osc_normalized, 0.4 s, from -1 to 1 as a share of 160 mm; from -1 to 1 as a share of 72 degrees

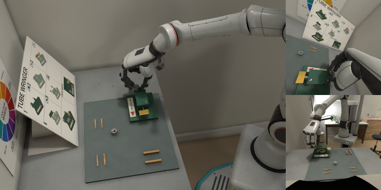R 641 -28 114, -1 -1 -100, 99 14 -1, 30, tips 21 41 176, 33 92 178, 9 93 178, -14 57 94, -30 56 85. Base. Camera 251 732 934, 30 -63 -72, -91 -41 -2

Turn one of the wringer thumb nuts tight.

[0.005, -0.005, 0.001, 0.000, -0.004, 0.284, 0.56, 0.000, 0.000, 0.000, 0.000, 0.000, 0.000, 0.000, 0.000, 0.000, 0.000, 0.000, 0.000, 0.000, 0.000, 0.000, 0.000, 0.000, 0.000]
